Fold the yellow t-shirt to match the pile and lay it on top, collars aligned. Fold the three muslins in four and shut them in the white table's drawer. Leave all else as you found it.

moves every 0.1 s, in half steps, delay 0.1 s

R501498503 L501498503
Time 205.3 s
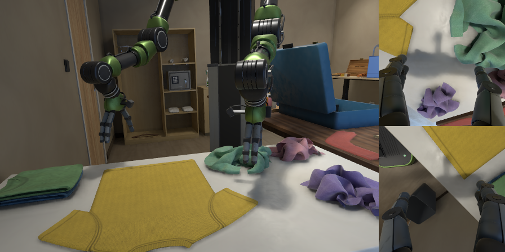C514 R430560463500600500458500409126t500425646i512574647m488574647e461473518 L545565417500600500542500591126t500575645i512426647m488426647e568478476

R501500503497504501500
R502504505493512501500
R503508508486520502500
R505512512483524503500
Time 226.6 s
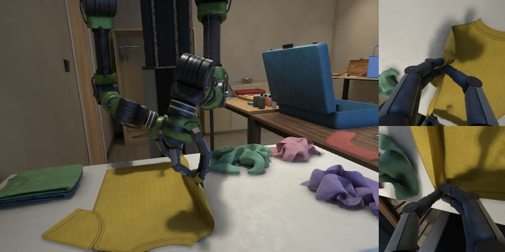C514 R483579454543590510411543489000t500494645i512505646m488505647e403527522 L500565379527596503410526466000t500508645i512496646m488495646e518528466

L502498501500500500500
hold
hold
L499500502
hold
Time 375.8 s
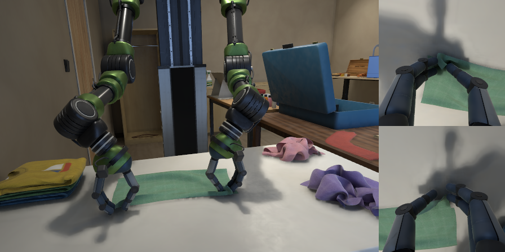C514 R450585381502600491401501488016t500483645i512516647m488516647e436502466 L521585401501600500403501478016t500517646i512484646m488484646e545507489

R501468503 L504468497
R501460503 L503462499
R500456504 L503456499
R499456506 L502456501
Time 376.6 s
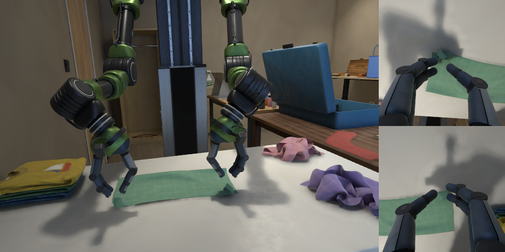C514 R450573381502599490401501488016t500483645i512516647m488516647e436505470 L522573400501600500403501478016t500517646i512484646m488484646e545507490

hold
L499498502
hold
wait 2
R501496503 L498498504
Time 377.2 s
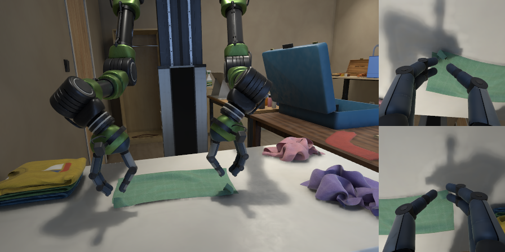C514 R450572381502600490401501488016t500483645i512516647m488516647e436505470 L522572400501600500403501478016t500517646i512484646m488484646e545507490

hold
hold
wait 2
B506496498
B517490494
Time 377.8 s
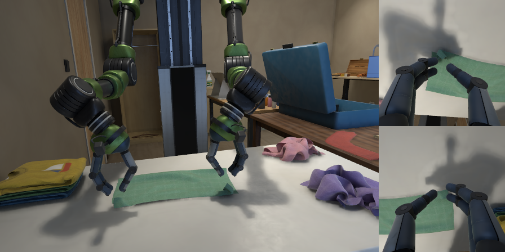C514 R450572381502600490401501488016t500483645i512516647m488516647e436505470 L521572400501600500403501478016t500517646i512484646m488484646e545507490

L499500497 B529482490
B538477486
B543473484
B545472484
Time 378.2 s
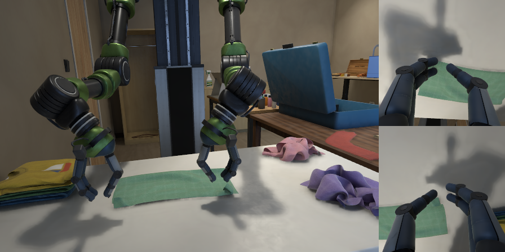C514 R441572371501599490400500491016t500483645i512516647m488516647e429504460 L513572388500600500402500480016t500517646i512484646m488484646e538507476

B542474485
B536478487
L503494511499500502500 B526484490
B515491494
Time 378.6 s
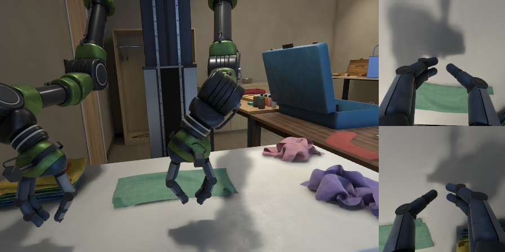C514 R423573353501600491400501495016t500483645i512516647m488516647e416505444 L496573366501600501401501485016t500517646i512484646m488484646e526507455

L505496507
hold
hold
hold
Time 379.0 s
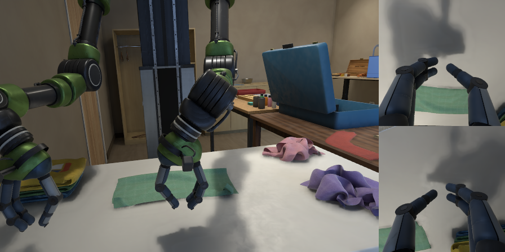C514 R420572351501600490400501496016t500483645i512516647m488516647e413505441 L492572363500600500401500486016t500517646i512484646m488484646e524508451

hold
hold
hold
hold
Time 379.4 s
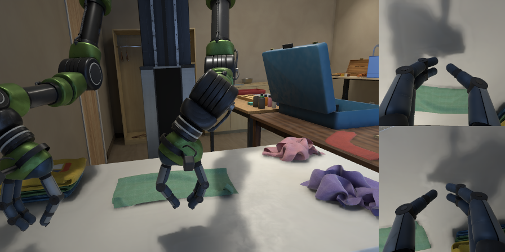C514 R420572350501600490400501496016t500483645i512516647m488516647e413505441 L492573363500600500401500486016t500517646i512484646m488484646e523507450

hold
R522492514502498501500t500495500i500505500m500505500 L515492532500496500500t500503499i500497500m500497500
R542488524502496501500 L528490559500490500500
R558486532504494502500 L540488581500486500500t500502500
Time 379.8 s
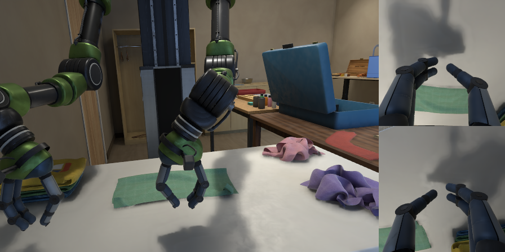C514 R421572351501600490400501496018t500482645i512517647m488517647e414505441 L493572364500600500401500485017t500518646i512484646m488484646e524508452

R567486536504494500500 L542486589500484500500
R570484538504494500500 L545486593500484500500
R574486540504494500500 L544488594500484500500
R577488539504494500500 L544488594500484500500
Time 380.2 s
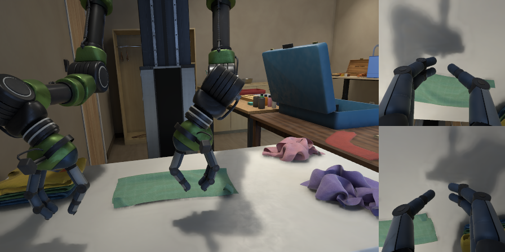C514 R432570357501600493400500493026t500478645i512521647m488521647e418508446 L500570379500600500403500476022t500520646i512481646m488481646e527514469

R580490541506494501500 L542490593500482500500
R584492543506492501500 L541492591500482500500
R585492545506492501500 L539492587500480500500
R588494547504492500500 L535494581501480498500
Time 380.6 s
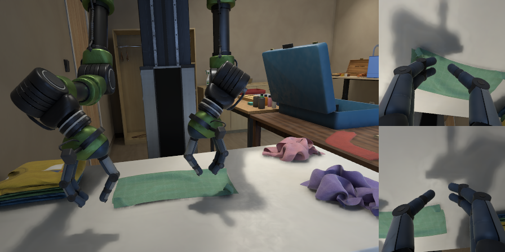C514 R446568364500600496401500488026t500478645i512521647m488521647e422510450 L508568396500600499406499466022t500520646i512481646m488481646e530517488

R590494548504492500500 L532496575501480498500
R593498547504494500500 L526498567500484500500
R594498548 L521500560500488500500
R594502548 L518502557500492500500
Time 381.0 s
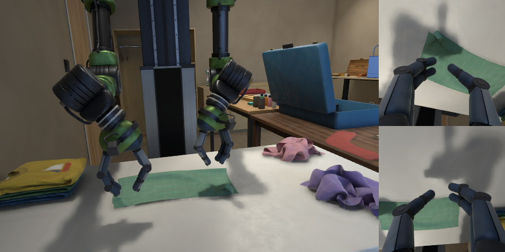C514 R462567372499600499401499484026t500478645i512521647m488521647e427511455 L514567409500600499411500455022t500520646i512481646m488481646e530517504

R593504550 L517504554501494498500
R593508550 L516506553500494500500
R594508548 L515508550500494500500
R594510548 L514512548500494500500
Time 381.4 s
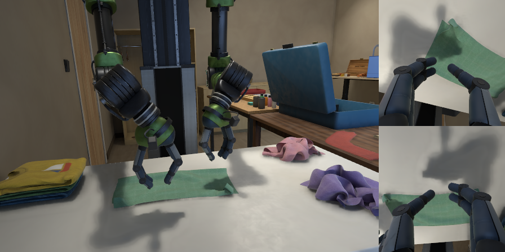C514 R479568381499600500401499483026t500478645i512521647m488521647e431512459 L517568419500600499413500451022t500520646i512481646m488481646e529515514

R593512547 L512514542501494498500
R589514545501502498500 L510516539500494500500
R587516545 L510516534500494500500
R584518543 L507516530
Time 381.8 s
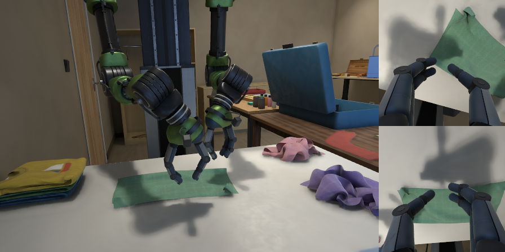C514 R496570389499600500401499483026t500478645i512521647m488521647e435512461 L519570426500600500415500447022t500520646i512481646m488481646e528512522

R580518541 L505518525500496500500
R577518539 L503518520500496500500
R573518537 L503520517500496500500
R569518535 L503520513500496500500
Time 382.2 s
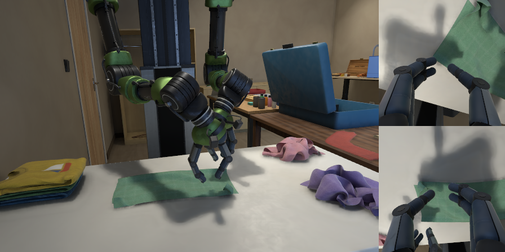C514 R511574397499600500401499484026t500478645i512521647m488521647e441511461 L521574431500600500416500445022t500520646i512481646m488481646e527511527

R562516532 L500518509500496500500
R542510524498502499500 L499512506
R519504512 L498504504
hold
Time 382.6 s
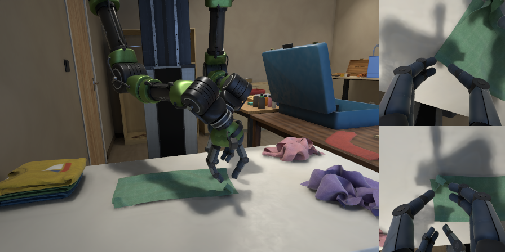C514 R522577402499600500401499484026t500478645i512521647m488521647e446510461 L521577433500600500418500443022t500520646i512481646m488481646e526510528

hold
hold
hold
R499498502
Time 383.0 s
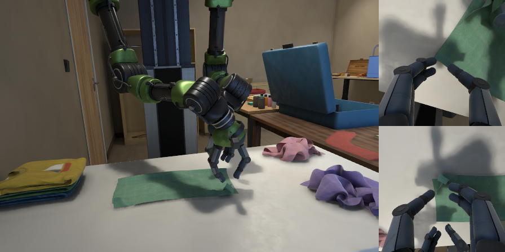C514 R523577402499600500401499485026t500478645i512521647m488521647e446510461 L521577433500600500418500443022t500520646i512481646m488481646e526510528

hold
R497498501 L497500501
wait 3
R497510501 L498510499500502500500
R496520500 L496520498501504498500
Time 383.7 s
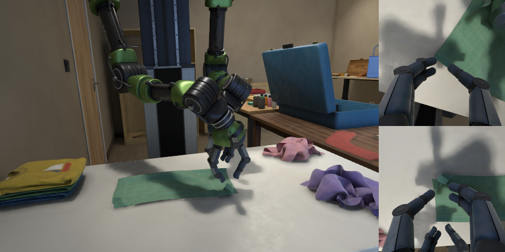C514 R523577402500600500401500485026t500478645i512521647m488521647e446510461 L521577433500600500418500443022t500520646i512481646m488481646e526510528

R495528497 L496526498501506498500
R495528497 L497526496500506500500
R495528497501498498500 L497528496500508500500
R495526497 L495526497
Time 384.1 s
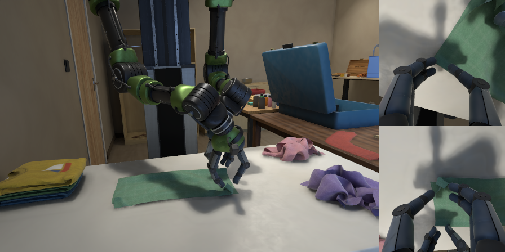C514 R522581402500600500401500485026t500478645i512521647m488521647e446509460 L521581432500600500416500446022t500520646i512481646m488481646e527511526

R496518500 L496518500498504499500
hold
L499500502500502500500
hold
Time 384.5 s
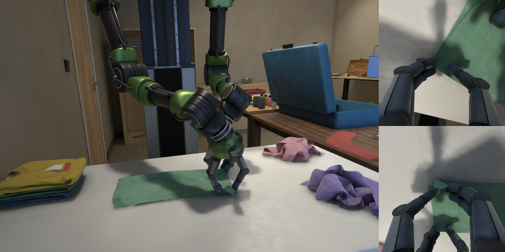C514 R522585401500600500401500484026t500478645i512521647m488521647e446509459 L520585431500600500415500448022t500520646i512481646m488481646e527511525

hold
hold
R497500501 L497500501
R497502501 L497502501
R499504502
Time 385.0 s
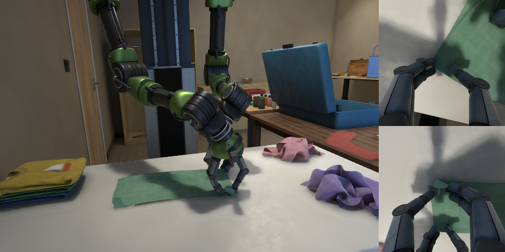C514 R522585401500600500401500484026t500478645i512521647m488521647e446509459 L520585431500600500414500449022t500520646i512481646m488481646e527512524

R499504502 L499504502
R499504502 L499504502
R499506502 L499504502
L499504502i500499501
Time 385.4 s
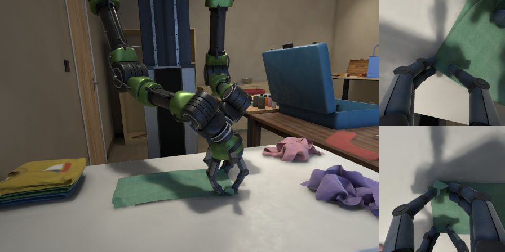C514 R522586401500600500401500484026t500478645i512521646m488521647e447509459 L520586431500600500414500449021t500520646i512482646m488481646e527512524

R499504502
Lt500501500i500498501
R499502502
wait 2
R497502501t500504500i500496500m500495500 Lt500496500i500504500m500504500
R495504502 L496502500
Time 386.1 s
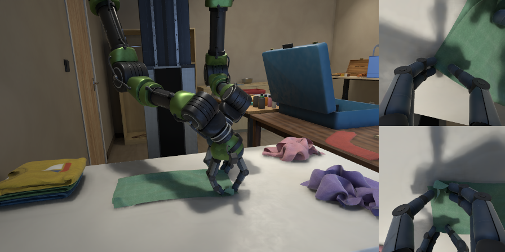C514 R522586401500600500401500484026t500478645i512521646m488521647e447509459 L520586431500600500414500449021t500520645i512482646m488481646e527512524

R491504500t500504500i500496500m500495500 L492502498t500496500i500504500m500504500
R488502501t500505500i500496500m500495500 L490502497t500496500i500504500m500504500
R487502500m500495500 L490504497t500496500i500504500m500504500
R484504501t500505500i500497501m500496500 L490504497t500496500i500504500m500504500
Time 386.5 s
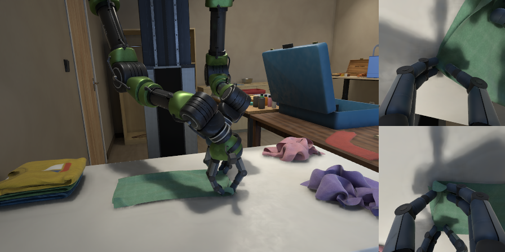C514 R521586401500600500401500484016t500482645i512516646m488515646e446509459 L519586431500600500414500449012t500515645i512486646m488486646e528512524

R484504501t500505500i500497501m500495500 L489502499t500496500i500504500m500504500
Rt500505500i500496501 Lt500496500i500504500m500505500
Rt500505500i500496500m500496500 L495504502t500496500i500504500
Rt500505500i500496500m500496500 Lt500496500i500504500m500505500
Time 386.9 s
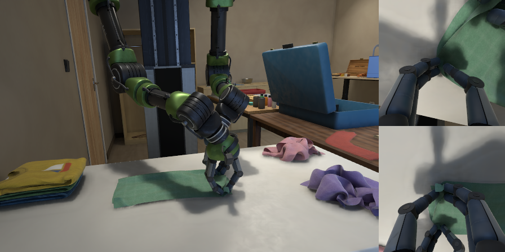C514 R519586401500600500401500484006t500487646i512511646m488510646e445510460 L518586430500600500414500449003t500510645i512489646m488491646e529512523

Rt500505500i500496500m500496500 Lt500496500i500504500m500505500
Rt500505500i500496500m500495500 Lt500495500i500505500m500505500
Rt500501499i500496500m500495500 Lt500501500i500505500m500506499
Rt500501499i500495500m500494500 Lt500501500i500505500m500506499
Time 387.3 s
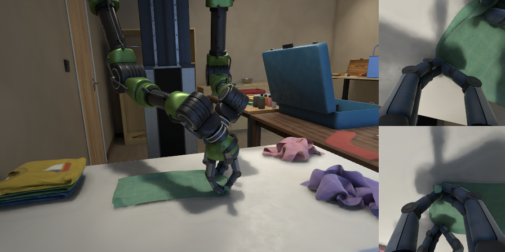C514 R519586401501600500401501484000t500491646i512508647m488507647e445510460 L518586430500600500414500449000t500508646i512493647m488494647e529512523

Ri500494500m500498499 L500504504i500506500m500502499
R499504502i500494500 Lt500498499i500501499m500503498
Rt500508497i500495498m500494498 Lt500488495i500508496m500510496
Rt500517492i500490494m500487494 L499504502t500479489i500514492m500516492
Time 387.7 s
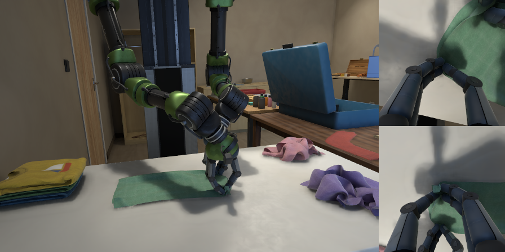C514 R518586401500600500401500484000t500489646i512504647m488506647e445510460 L518586430500600500414500449000t500510646i512496647m488496647e529512523

Rt500525486i500484490m500480490 Lt500476486i500517491m500520490
Rt500525485i500482490m500480489
Rt500523487m500483491
hold
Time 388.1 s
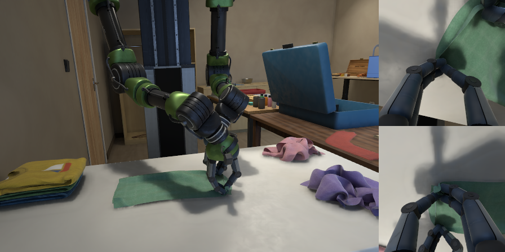C514 R519586401500600500401500484000t500493644i512504646m488501645e445510460 L518586430500600500414500449000t500505644i512500645m488498646e529512523

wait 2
R493486501499500497500 L494488504501500498500
R488470501500502496500 L487472503
R485456499502502492500 L480458503500500496500
R482452500503500490500 L477450502500500496500t500480488
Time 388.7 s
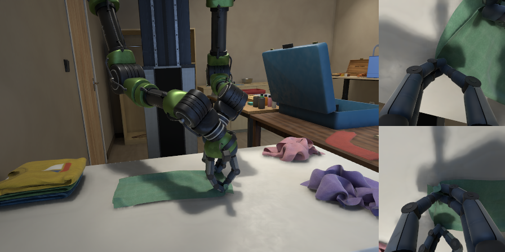C514 R518583400502600500401502485000t500493644i512504646m488500645e443511461 L517583430501600501414501449000t500504644i512500645m488498647e529512523

R479450501503500490500 L474448502500500496500
R476448499503500490500 L470448501500500496500
R471448499503500490500 L468450502501502494500
R468448497502502487500 L464450500501502494500
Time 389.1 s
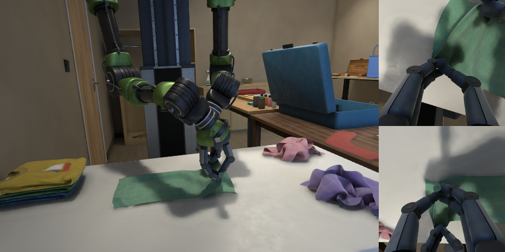C514 R514574400508600502402509485000t500493644i512504646m488500645e439512464 L512574430504600501414504449000t500504643i512500645m488498646e533512524

R462450499502502487500 L459448497501504494500
R457450496503502486500 L454448497503504495500
R452452498505500487500 L447450498504506493500m500515491
R450456497505502487500 L445456499504506493500
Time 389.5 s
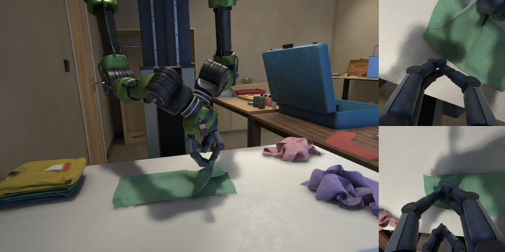C514 R508565399517599503402517486000t500493644i512504646m488500645e434514467 L505565429508600502413508451000t500503643i512500645m488500646e537512521

R450464497505502487500 L443462498502506492500t500482490i500513493m500513492
R448470496503502486500t500521488 L444470496501504494500
R448476496503502486500 L444476496502504492500
R448480496504502488500 L444480496504504493500t500485492i500511494m500512493
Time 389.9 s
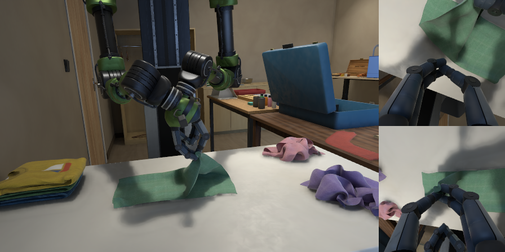C514 R499559399526597505404526488000t500493644i512504646m488500645e429515470 L495559428513599502412513454000t500503643i512500645m488500646e540514513

R450484497504502488500 L444484496504506493500t500492496i500506497m500506496
R452488498504500488500 L445486497504506493500t500497498i500501499m500502498
R453492496504500488500 L447490498504504493500t500502501i500497501m500498500
R457494496503500490500 L453492496501504494500t500502500
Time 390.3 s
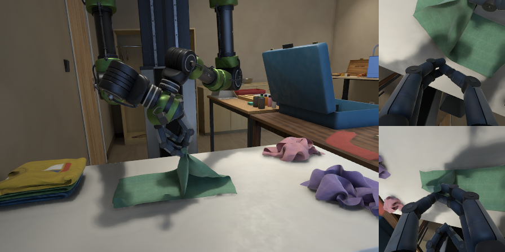C514 R490556398533594507406534489000t500494644i512504646m488498644e426516472 L485556427518598504412518457000t500504643i512498645m488498646e538516504

R471496499 L468496497
Lt500501500
hold
hold
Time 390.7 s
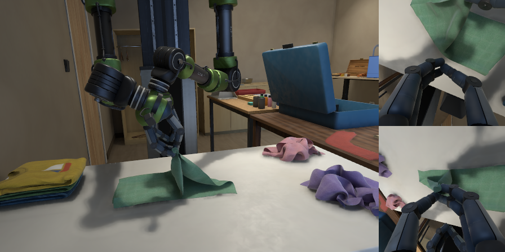C514 R485555397536593508408537490000t500494644i512504646m488498644e424516473 L480555427521598504411520458000t500505644i512497646m488497646e535517499

hold
L501500503
L501500503
L501502503
hold
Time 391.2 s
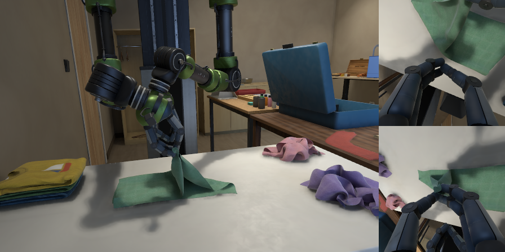C514 R485555397536593508408537490000t500494644i512504646m488498644e424516473 L480555427520598504411520458000t500505644i512497646m488497646e535517499

L501500503
hold
hold
R496500503 L523498503501502503500t500502500i500498500m500498500
R493500501 L546500506499502506500t500509501i500490501m500490501
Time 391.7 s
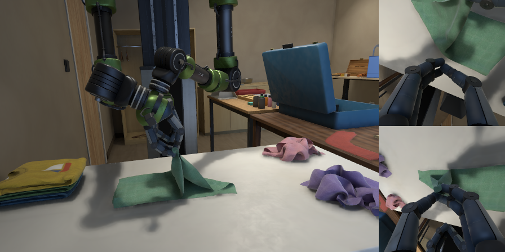C514 R485555397536593508408537490000t500494644i512504646m488498644e424516473 L480556427520598504411520459000t500505644i512497646m488497646e535517499

R492500503 L567500505500504509500t500518502i500481502m500485501
R493498501 L572500503499504511500t500518502i500481501m500481501
R492498503 L574500500499504511500
R491500500 L573500497497504510500t500505500
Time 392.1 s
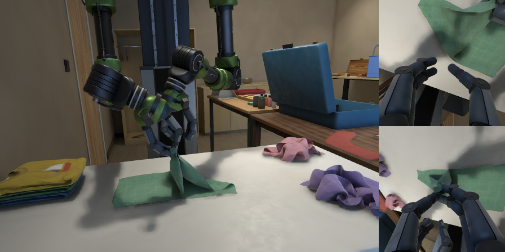C514 R484555397536593508408537490000t500494644i512504646m488498644e424516474 L492556427515599504409515460026t500523646i512480647m488481647e538516506

R489500499 L572500492497506510500
R489502499 L567502487497506510500
R490500502 L559502481497506510500
R492500503 L549504478498506508500
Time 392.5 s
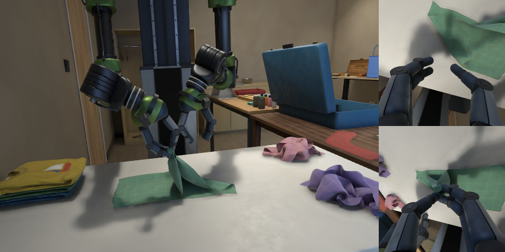C514 R482556397536593508408537490000t500494644i512504646m488498644e423516474 L504556425508600502407508463033t500525645i512476647m488476647e536515513

R492500503 L541512472499506506500
R493502501 L538520465500506504500
R493504501 L536530460501506503500
R493504501 L533538458499508502500
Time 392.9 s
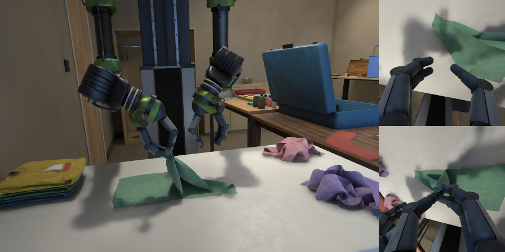C514 R481556397536593508408537490000t500494644i512504646m488498644e423516474 L512559420503600501406504467033t500525645i512476647m488476647e531515511

R495502502 L532546456499508502500
R495502502 L528550454499506502500
R495502502 L525552452499506502500
R495504502 L520554452498506504500
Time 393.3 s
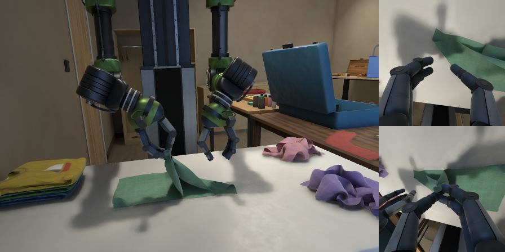C514 R480557397536593508408537490000t500494644i512504646m488498644e423516474 L518567411502600501404502471033t500525645i512476647m488476647e530517503

L517552453
R496502503 L515548458499504502500
L510532471
hold
